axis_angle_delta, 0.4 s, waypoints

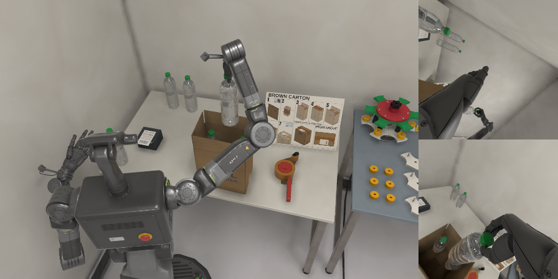R 458 -416 1392, 5 0 -100, 100 -4 5, 18, tips 16 28 124, 24 63 125, 6 59 125, -10 43 56, -22 42 51. L 348 251 1219, 12 -48 87, -92 27 27, 29, tips 56 -104 74, 26 -141 101, 4 -154 102, -18 -145 97, -40 -123 85. Base. Camera -673 -334 2228, 69 2 -73, -5 -100 -7

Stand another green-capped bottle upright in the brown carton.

right position: 1.7 2.3 0.3; rotation: -0.06 -0.17 -0.98 2.2; gripper: 0.4; thumb: 0.3 1.9 -0.6; index: -0.2 -1.4 -0.5; middle: 0.0 -0.5 -0.2; ring: 0.0 -0.1 0.0; little: 0.0 0.0 0.0
left position: 0.0 0.0 0.0; gripper: 2.8; thumb: -0.1 0.0 0.0; index: 0.1 -0.3 -0.4; middle: 0.0 0.0 0.0; ring: 0.0 0.0 0.0; little: 0.1 0.0 0.0
base: 0.0 0.0 0.0
